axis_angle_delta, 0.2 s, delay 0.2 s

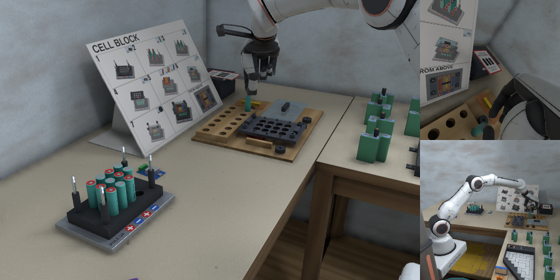R 703 -490 81, 0 1 -100, 55 -83 -1, 6, tips 24 47 155, 25 87 157, 9 61 105, -14 57 94, -31 56 85. Base. Camera 173 497 469, 51 -74 -44, -83 -56 0

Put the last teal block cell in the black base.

position: 0.1 0.2 0.0; rotation: -0.84 -0.47 -0.26 0.3; gripper: 0.6; thumb: 0.0 0.0 0.0; index: 0.0 0.0 0.0; middle: 0.0 0.1 -0.1; ring: 0.0 0.0 0.0; little: 0.0 0.0 0.0
base: 0.0 0.0 0.0
